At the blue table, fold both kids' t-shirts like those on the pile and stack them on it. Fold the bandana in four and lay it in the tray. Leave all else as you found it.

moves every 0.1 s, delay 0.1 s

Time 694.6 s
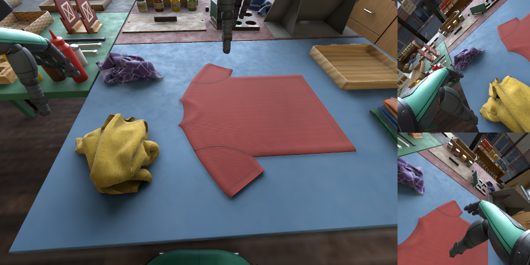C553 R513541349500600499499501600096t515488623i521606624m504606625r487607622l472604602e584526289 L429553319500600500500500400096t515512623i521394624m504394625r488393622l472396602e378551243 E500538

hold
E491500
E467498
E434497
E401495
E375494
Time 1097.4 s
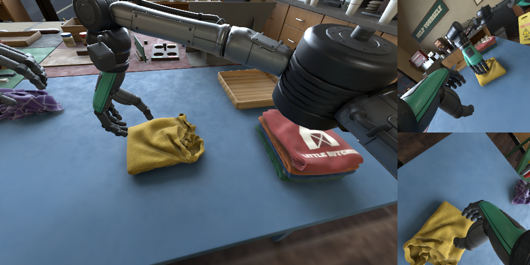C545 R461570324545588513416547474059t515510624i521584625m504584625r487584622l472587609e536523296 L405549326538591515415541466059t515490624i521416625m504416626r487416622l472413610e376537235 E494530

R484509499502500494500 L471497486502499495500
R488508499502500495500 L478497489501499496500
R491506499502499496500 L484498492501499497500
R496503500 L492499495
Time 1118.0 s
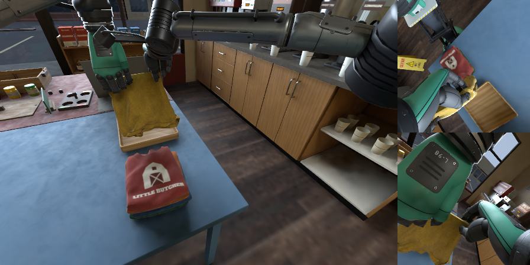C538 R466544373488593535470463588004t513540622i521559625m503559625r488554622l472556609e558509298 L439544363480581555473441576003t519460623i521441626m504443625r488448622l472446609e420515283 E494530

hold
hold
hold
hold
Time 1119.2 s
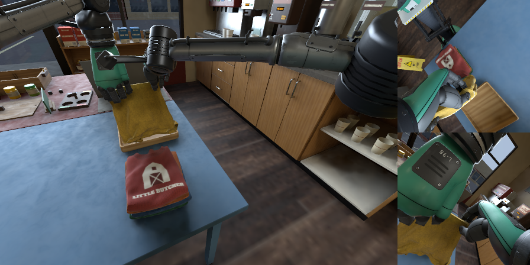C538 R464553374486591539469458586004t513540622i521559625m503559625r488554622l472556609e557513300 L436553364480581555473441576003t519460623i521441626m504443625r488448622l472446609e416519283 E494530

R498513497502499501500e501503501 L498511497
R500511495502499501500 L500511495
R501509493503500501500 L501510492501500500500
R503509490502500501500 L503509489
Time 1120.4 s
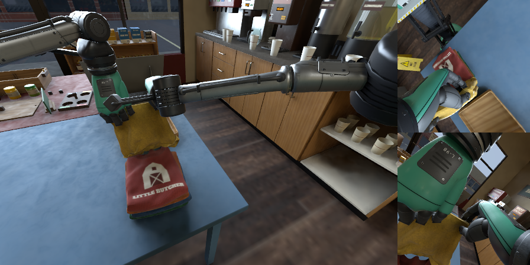C538 R467563363482586548470449581004t513540622i521559625m503559625r488554622l472556609e565517300 L439563353479579557473439574003t519460623i521441626m504444625r488448622l472446609e403524276 E494530

R507503483503500501500 L507503483
R508505482503500501500r500499500 L508505482501500500500
R508507482502500501500 L508506482501500501500
R508507483502500501500e508502499 L508506482502500501500
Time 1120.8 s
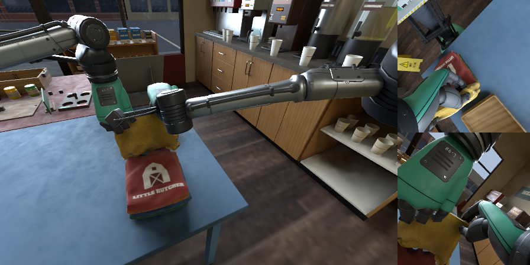C538 R470565356481584552471445578004t513540622i521559625m504559625r488554622l472556609e570518300 L442565345478578559473438573003t519460623i521441626m504444625r488448622l472446609e399525273 E494530

R507506485e506500499 L507505485e494501495
R505504489501500500500e505501499 L504504489
R502499495e502499499 L502500495501500500500
R501503497e501500500
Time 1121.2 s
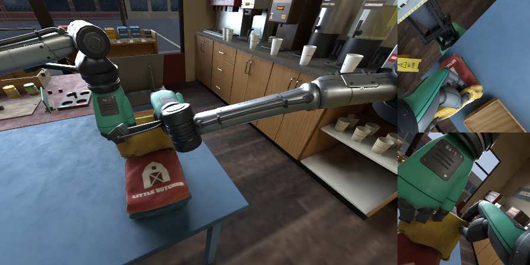C538 R473566349480582554472443577004t513540622i521559625m504559625r488553622l472556609e573518299 L445566339478577560473436572003t519460623i521441626m504444625r488448622l472446609e396525271 E494530

L500500500
hold
hold
hold
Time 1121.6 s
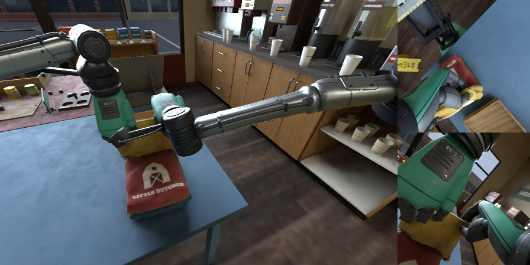C538 R473567349480582553471443577004t513540622i521559625m504559625r488553622l472556609e573518299 L445567339478576560473435572003t519460623i521441626m504444625r488448622l472446609e396525271 E494530

hold
hold
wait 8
R502501496501500501500 L502501495
R505504491502500501500 L505504491501500500500
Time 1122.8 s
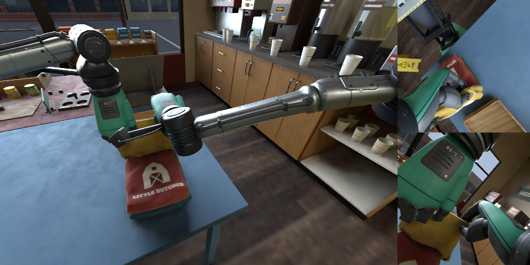C538 R473567349480582553471443577004t513540622i521559625m504559625r488553622l472556609e573518299 L445567339478576560473436572003t519460623i521441626m504444625r488448622l472446609e396525271 E494530

R507507487503500501500 L507507487
R508508484504500501500 L507508484501500501500
R508510483504500501500 L508509483502500501500
R508511483503500501500e503505500 L508510483
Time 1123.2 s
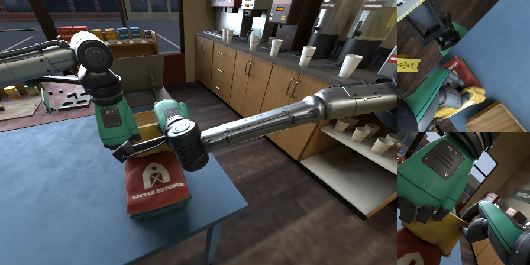C538 R476570343479579557472439574004t513540622i521559625m504559625r488553622l472556609e576521299 L448571333477575562474434571003t519460623i521441626m504444625r488448622l472446609e394527269 E494530

R508513484503500501500e502504500 L507512484501500500500
R507513485503500501500 L507513485501500500500
R507515485503500501500 L507514485502500501500
R507516485503500501500 L507516485
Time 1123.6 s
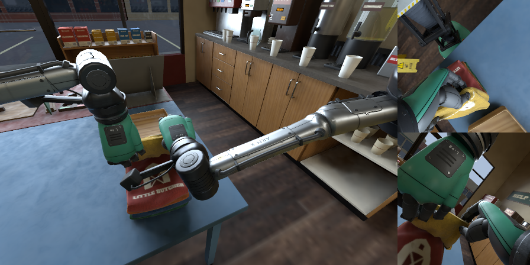C538 R479575338477576560473435571004t513540622i521559625m504559625r488553622l472556609e576523300 L451575328477574563474432569003t519460623i521441626m504444625r488448622l472446609e393528268 E494530

R507515486503501501500 L507515485501500500500
R506516486503501501500 L506515486501500500500
R506516486503500501500e496511502 L506515486502500500500
R506516486502500501500e496510502 L506515486502500501500
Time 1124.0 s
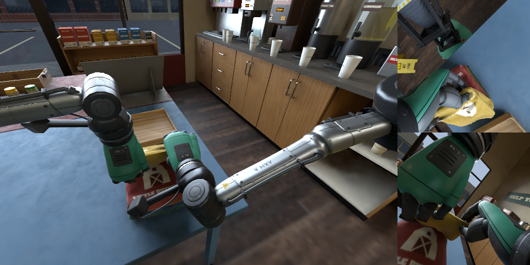C538 R482582332477573564475432569004t513540622i521559625m504559625r488553622l472556609e576529300 L454582322476572565475431568003t519460623i521441626m504444625r488448622l472446609e392531267 E494530

R506516487502500501500e496511502 L506515486
R506515488502500501500e497511502 L506515487501500500500
R505512490502500501500e496510501 L505512490502500500500
R503509492502500500500e497507501 L503509492
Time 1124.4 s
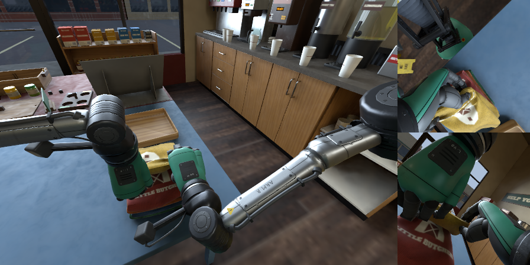C538 R484588326475571566476429566004t513540622i521559625m504559625r488553622l472556609e575532301 L457588316475570567476429566003t519460623i521441626m504444625r488448622l472446609e391533267 E494530

R502505496
hold
L500500500
hold
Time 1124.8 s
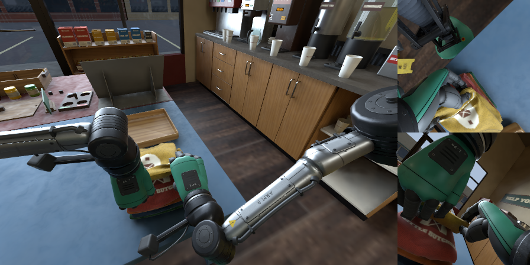C538 R485591324475569568476428565004t513540622i521559625m504559625r488553622l472556609e574535301 L457591314475569567476428565003t519460623i521441626m504444625r488448622l472446609e391534267 E494530

R500499500
hold
hold
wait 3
R501502497501500501500 L501502497502500501500
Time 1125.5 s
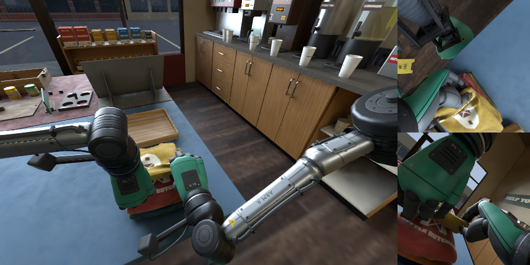C538 R485591324475570567476428565004t513540622i521559625m504559625r488553622l472556609e574535301 L457591314475570567476428565003t519460623i521441626m504444625r488448622l472446609e391534267 E494530

R502504495503500501500 L502504495504500501500
R503507493504500501500 L503507492505500502500
R503507493504500501500e500514500 L502507492505500502500
R503507493503500501500e503516499 L503506492505500502500
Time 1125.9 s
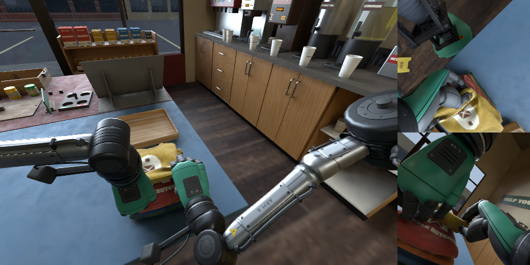C538 R486593322474566570477425562004t513540622i521559625m504559625r488553622l472556609e573537302 L458593312473565571477424561003t519460623i521441626m504444625r488448622l472446609e391535267 E494530

R503505494502500501500e503515498 L503505493504500501500
R502503496
L500501498
Lm500505498
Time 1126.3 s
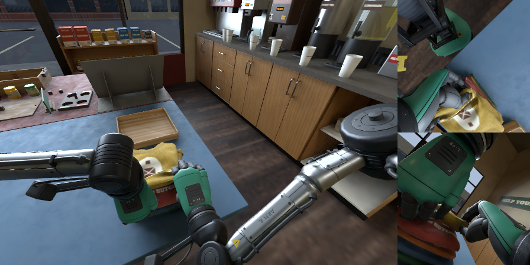C538 R487595320473564572477423560004t513540622i521559625m504559625r488553622l472556609e574542301 L459595310473561574478421557003t519460623i521442626m504444625r488448622l472446609e392536267 E494530

hold
hold
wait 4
R501500498t503512496i500490497 L501500498t499485494
R501501497t503511496m500495498e505508498 L501501497t498493498i500506498m500501499r500497500l500496500
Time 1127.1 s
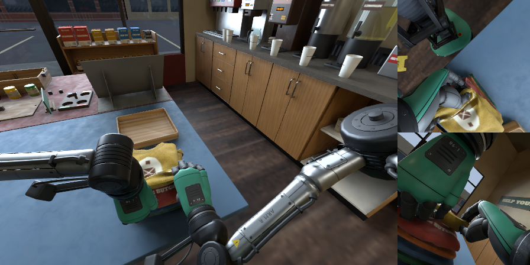C538 R487595320473564572477423560004t513540622i521559625m504559625r488553622l472556609e574542301 L459595310473562574478421558003t519460623i521442626m504444625r488448622l472446609e392536267 E494530

R501502497499500500500t503507498i500493498m500497498r500503500l500502500e507511497 L501502496t497505500i500499499m500495500r500493499l501493500
R502501497498500500500t502499500i500498499m500500499r500506500l500505500e507508497 L501501496t496505501i500499500m500497501r500493500l501492500
R502500496497500499500t501489502i500506500m500505500r500511500l498511500e505503498 L502500495t497511500i500493499m500492500r500492499l500490500
R502499494496500498500t501493502i500503500m500502500r500506500l500506500 L502499494499500500500t498507501i500496500m500497500r500496500l500495500
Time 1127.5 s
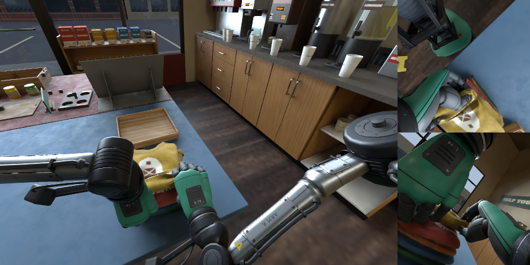C538 R487595319474566570477425562006t514538623i521559625m504560625r488557622l472559609e577545300 L459595308473562574478421558010t515465624i521440625m504440626r488441622l473439609e392536267 E494530

R503499493495500498500t501488501i499508500m500507500r500509500l500508500 L502499493497500499500t499509500i500493500m500493500r500492500l500492500e501496500
R504499493494500498500t500496500i500502500m500502500r500503500l501502500 L502499492497500499500t500502500i500498500m500498500r500496500l500497500
R503499493493500498500t500493500i500506500m500506500r500507500l501507500 L503499492497500499500t501504500i500495500m500495500r500493500l500494500
R503499493491500497500t500499500i500501500m500502500r500502500l500503500 L503500491496500499500t501501500i500498500m500498500r500497500l500498500
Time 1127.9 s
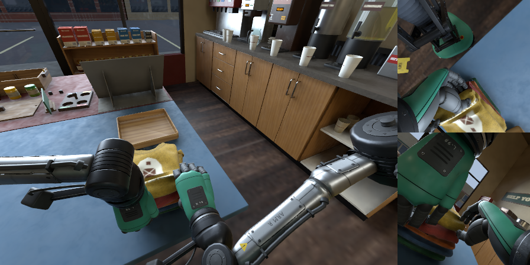C538 R489596316476572565475431568023t515528624i521565625m504565625r488566622l472567609e579545300 L460595305473564572478423560024t514473624i521434625m504434625r488434621l473432609e392535268 E494530

R504496493489500496500t500496500i500505500m500505500r500505500l500506500 L501497492495500498500t501504500i500496500m500496500r500495500l500496500
R506494493487500495500t500499500i500502500m500502500r500502500l500502500 L500495491494500498500t500502500i500498500m500498500r500498500l500498500
R507492493486500495500t500496500i500504500m500504500r500504500l500504500e513484496 L500493490493500498500t500504500i500497500m500497500r500497500l500496500
R507490494485500495500t500498500i500502500m500502500r500502500l500502500 L499492490493500498500t500502500
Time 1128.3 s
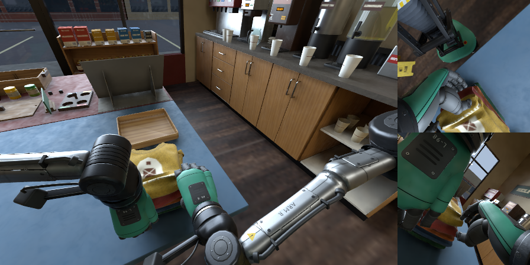C538 R491594312481584552471445578030t515524624i521570625m504570625r488570622l472572609e583542298 L461594301475570567476429566031t515476624i521430625m504430625r488429621l472428609e391535267 E494530

R505491495486500495500t500497500i500502500m500502500r500502500l500502500 L499491492494500498500t500502500i500498500m500498500r500498500
R504492496488500496500 L498492494495500498500
R504492500491500496500i500501500r500501500l500501500 L497491496495498498500
R503491502492501497500 L495489498495496498500
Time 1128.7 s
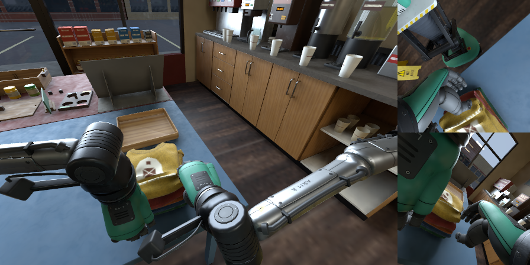C538 R494591310488593534468464588035t515522624i521572626m504572625r488572622l472574609e589535296 L460590297478577559473437572035t515478624i521428625m504428625r488427621l472425609e389534265 E494530

R503488503491502497500 L492485498494495498500
R503486504489502496500 L490482498493494497500
R503485505488502496500 L489481497492492497500
R504484505489502496500e503486497 L488481497492490497500
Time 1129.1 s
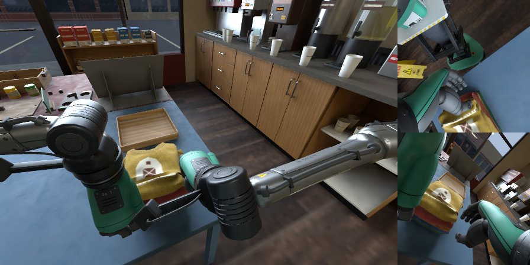C538 R495586311493597521469477592036t515521624i521572626m504572625r488573622l472575609e590532295 L457584296477583551465444575035t515478624i521428625m504428625r488427621l472425609e387533262 E494530

R504486505491502497500e503487497 L487482497492490496500
R504487504494501498500 L487484497493490496500
R504489505 L485486498494489497500
R505492506 L484489499494488497500
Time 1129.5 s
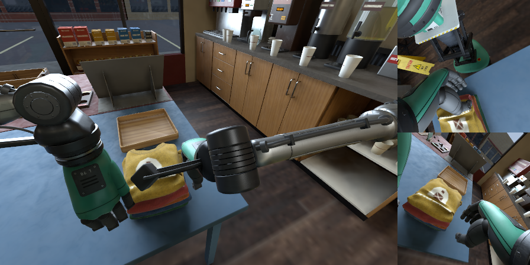C538 R497581313497599510470489595036t515521624i521572626m504572625r488573622l472575609e591527294 L452578294475589538451455574035t515478624i521428625m504428625r488427621l472425609e384531257 E494530

R505492509 L482490501494486496500
R504492512 L480490503494484495500
R504493513501501500500 L478491505495483495500
R504493514 L477491507495483495500
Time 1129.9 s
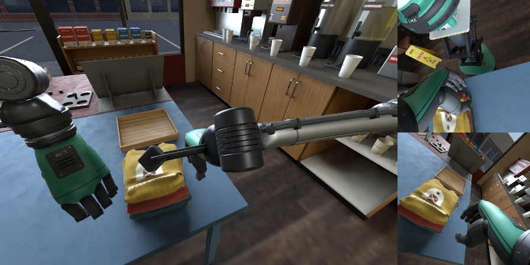C538 R499577317497599510470489595036t515521624i521572626m504572625r488573622l472575609e594526292 L444573294475594524433465565035t515478624i521428625m504428625r488427621l472425609e380532250 E494530

R504493514501500501500 L478492507496483495500
R503494514 L479493507496484496500
R503495513501500500500 L480494507497485496500
R503496512502500500500 L482495507498487496500
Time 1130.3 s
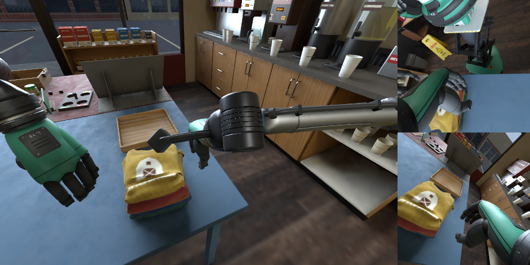C538 R500575323496599511470488595036t515521624i521572626m504572625r488573622l472575609e596526291 L434570297478597513416474549035t515478624i521428625m504428625r488427621l472425609e377533243 E494530

R502497509 L486496505499490497500
R501498506 L490497504499492498500
R501498504 L495498502
Re501495499
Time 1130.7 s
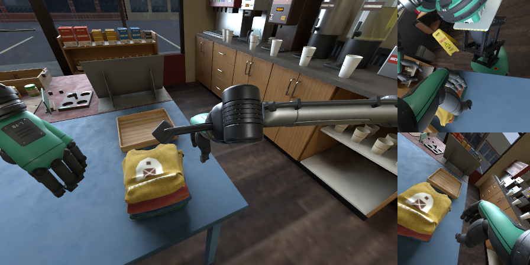C538 R501574327496599513470486595036t515521624i521572626m504572625r488573622l472575609e596526291 L429569299481598508409479536035t515478624i521428625m504428625r488427621l472425609e375533239 E494530

R500500500 Le500498500
hold
hold
Li500499500
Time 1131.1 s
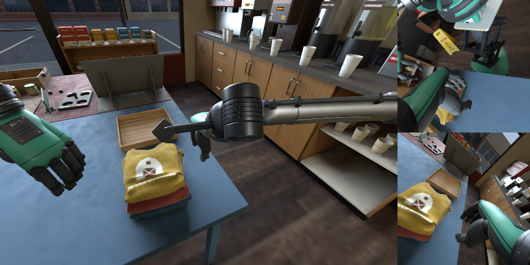C538 R501574327496599513470486595036t515521624i521572626m504572625r488573622l472575609e596524290 L429568299481598508409479536035t515478624i521428625m504428625r488427621l472425609e375532238 E494530

Lt515495500i501489501m500495501r500499500
Lt541474492i502467497m500473503r499487502l499496500
Lt551453477i504447486m500449498r497462498l494482497
Lt537439461i505444474m501435483r496445488l491469490
Lt501438454i503465479m501451479r496445476l490462480
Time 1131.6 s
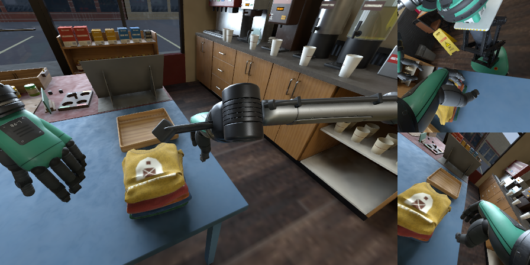C538 R501574327496599513470486595036t515521624i521572626m504572625r488573622l472575609e596524290 L429569299481598508409479536045t563447612i524385619m503390628r486402623l469414608e375532238 E494530

Lt488460469m501474483l494474484
Lt490482485i501493493m500490491l497486489
Lt494494496i501495494m500492492r500494494l499493493
Rm500501500 L500500501500499499500t496498500l499495494
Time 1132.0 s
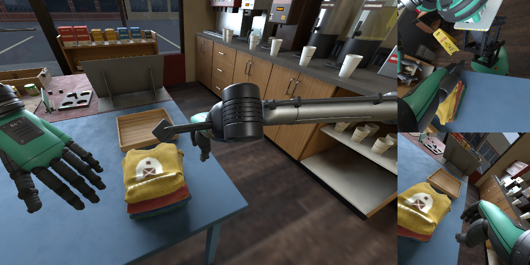C538 R501574327496599513470486595036t515521624i521572626m504572625r488573622l472575609e596524290 L429568299480598508409479536027t559398574i526360601m504352608r483358600l461382591e375532238 E494530

R502498501 L502502504499497498500t496499502
R504497503500499500500t500499500i500501500r500501500l500501500 L504505509498495496500t498500501
R506496505500498500500 L507508514497493493500
R507495505500497500500m500501500 L509509517497492491500
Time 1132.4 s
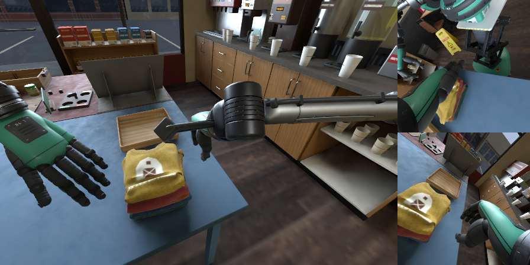C538 R502573327496599513470486594036t515521624i521572626m504573625r488573622l472575609e597525290 L430570301483598506407482533030t556397575i527357597m504346602r483355597l460377585e376533239 E494530

R508494505500497500500 L511511519498491490500t499499500
R508494505500497500500t500499500i500501500m500501500r500501500l500501500 L512512521498489489500
R509494506500497500500 L513514523498488488500
R509494507500497500500t500498500i500501500m500501500r500501500l500502500 L514515524498488488500t501500500e503505508
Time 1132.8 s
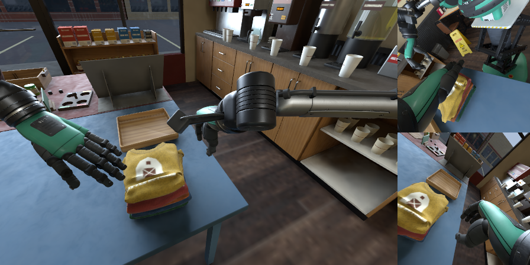C538 R505571330495599513466486593038t515520624i521573626m504574625r487574622l472576609e601525287 L434574309497600500402497520030t556396574i527357596m504346602r483355597l460377585e377535243 E494530

R510494507500497500500i500501500r500501500l500501500 L515516524499488488500
R510493507500497500500i500501500m500501500r500501500l500501500 L515516523500488488500
R510493506500497500500r500501500 L514516521500489489500
R509493506500497500500t501499500i500501500m500501500r500501500l500501500 L514515520501490489500t499500500
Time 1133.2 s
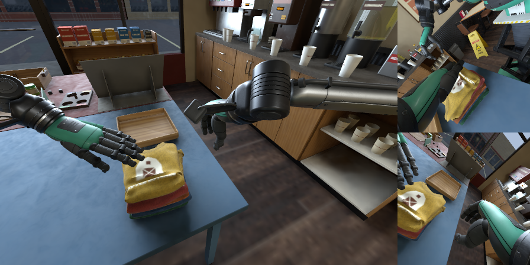C538 R509568333495599513462486591041t514519624i521575626m504575625r487575622l472577609e605525284 L441581319515599499401515503030t556396574i527357596m504346602r483355597l460377585e378538247 E494530

R509494506500497500500 L515516520501490490500
R508494506500497500500t500499500i500501500m500501500r500501500l500501500 L516517520501491491500
R508495506500498501500t500499500 L517517521502491491500
R507495505500498500500t500499500i500501500m500501500r500501500l500501500 L519517522502490491500
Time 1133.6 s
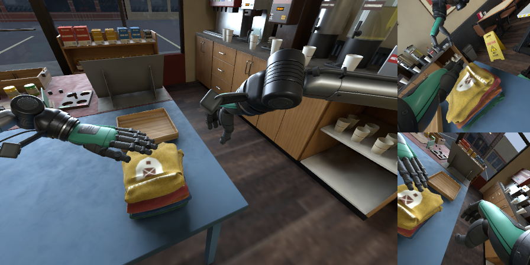C538 R512566335494599512457486589042t515518624i521576626m504576625r487576622l472578609e608525281 L448588328529596502405529489030t555396574i527357596m504346602r483355597l460377585e380543250 E494530

R505496504500498500500 L519518521502490491500
R504496503 L519518520503490491500e507512508
R504498502500499500500 L517519518503491493500
R503498501 L515518516502493494500
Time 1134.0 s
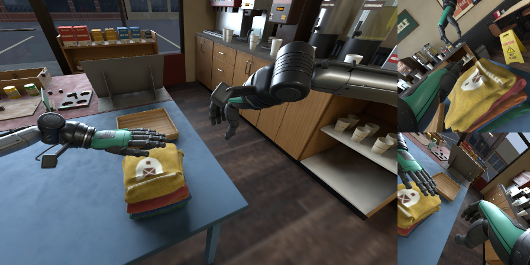C538 R515564337494599512455486588044t515517624i521576626m504577625r487577622l472579609e609526279 L456595337541591510412542477030t555396574i527357596m504346602r483355597l460377585e383549254 E494530

L512517512502495495500e508520505
L509515509502497497500e507518503
L505515505
L504515503
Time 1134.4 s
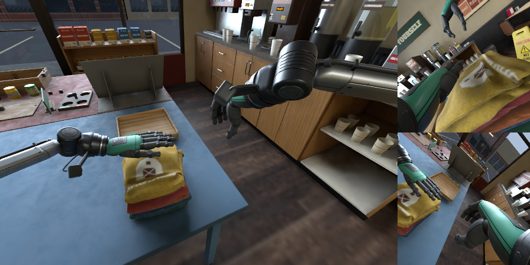C538 R515564338494599512455486588044t515517624i521576626m504577625r487577622l472579609e610526279 L462604344546587515418548471030t555396574i527357596m504346602r483355597l460377585e387557257 E494530

L502515502
L502513501
L501510501
L501508500e503509498
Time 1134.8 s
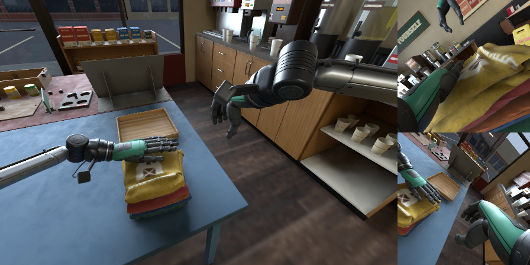C538 R515564338494599512455486588044t515517624i521576626m504577625r487577622l472579609e610526279 L462609345546587516417548471030t555396574i527357596m504346602r483355597l460377585e389559258 E494530

L501504500
hold
L500500500
L500500500500499500500
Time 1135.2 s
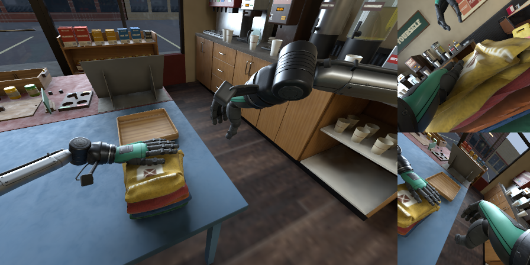C538 R515564338494599512455486588044t515517624i521576626m504577625r487577622l472579609e610526279 L463611345546588516417548471030t555396574i527357596m504346602r483355597l460377585e390562258 E494530

hold
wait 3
L500501500
L499503501500500501500
L499503502
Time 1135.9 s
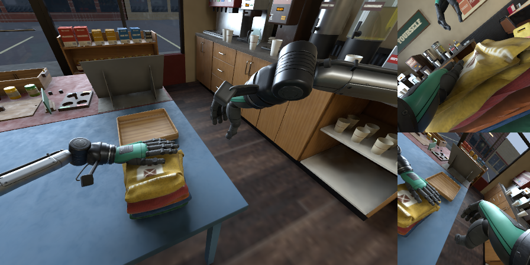C538 R515564338494599512455486588044t515517624i521576626m504577625r487577622l472579609e610526279 L463612345546588516418548470030t555396574i527357596m504346602r483355597l460377585e390562258 E494530

L499503503500500501500
L499502503
L499501504
L498500506
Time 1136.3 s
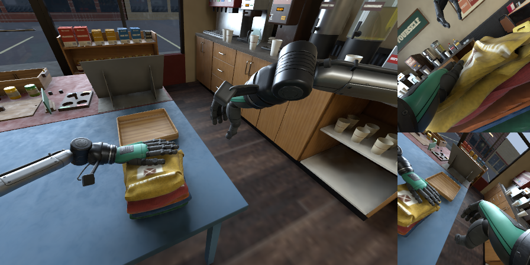C538 R515564338494599512455486588044t515517624i521576626m504577625r487577622l472579609e610526279 L462613346545588516417547470030t556396574i527357596m504346602r483355597l460377585e390562259 E494530

L498500506
L498500506t500500499
L497500506t499499499
L498500505
